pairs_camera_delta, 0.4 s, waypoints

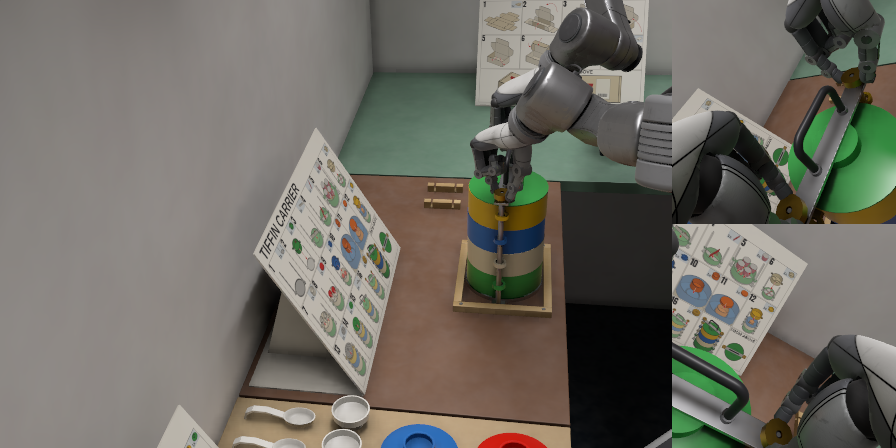R 318 -143 1529, 7 85 53, -92 -15 36, 10, tips 15 31 134, 18 67 135, 7 49 67, -11 47 60. L 272 -57 1396, 7 84 53, 60 39 -70, 9, tips 16 -32 134, 17 -67 135, 7 -48 68, -11 -47 60. Base. Camera 950, -7 -85 -53

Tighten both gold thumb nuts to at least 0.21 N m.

R: position x=+0 y=+2 z=+0 rotation rx=+0.2 ry=+0.4 rz=+0.2 grip=+1 thumb thumb_x=+0 thumb_y=-1 thumb_z=+0 index index_x=+0 index_y=+1 index_z=+0 middle middle_x=+0 middle_y=-1 middle_z=+1 ring ring_x=+0 ring_y=+0 ring_z=+0 | L: position x=+0 y=+2 z=+1 rotation rx=+0.0 ry=+0.0 rz=-0.1 grip=+1 thumb thumb_x=+0 thumb_y=+1 thumb_z=+0 index index_x=+0 index_y=-1 index_z=+0 middle middle_x=+0 middle_y=+0 middle_z=+0 ring ring_x=+0 ring_y=-1 ring_z=+0 | base forward=+0 left=+0 turn_left=+0.0
